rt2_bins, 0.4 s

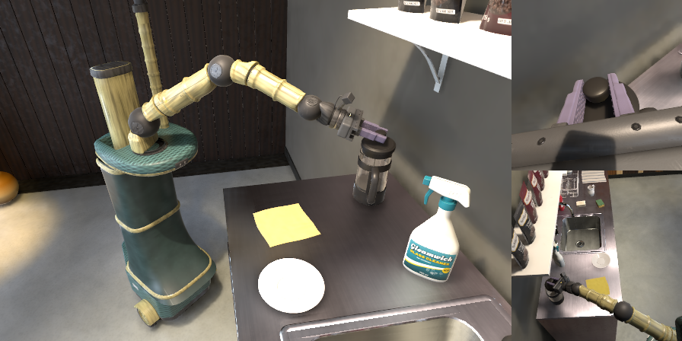R 850 302 240, 90 34 -28, 33 -94 -10, 30. Camera 1159 -589 682, -57 63 -53, 75 66 -4

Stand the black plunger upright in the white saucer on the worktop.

0 136 138 130 115 136 126 255
